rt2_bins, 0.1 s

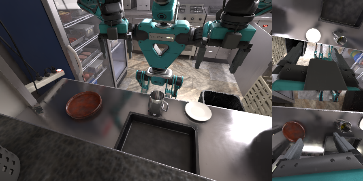R 445 -131 1153, -1 0 -100, -25 97 0, 94. L 471 228 1168, 0 0 -100, 0 -100 0, 94. Camera 894 96 1397, -70 -24 -67, -29 96 -3

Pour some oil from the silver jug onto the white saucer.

0 126 133 126 127 130 149 0 128 128 128 128 128 128 0
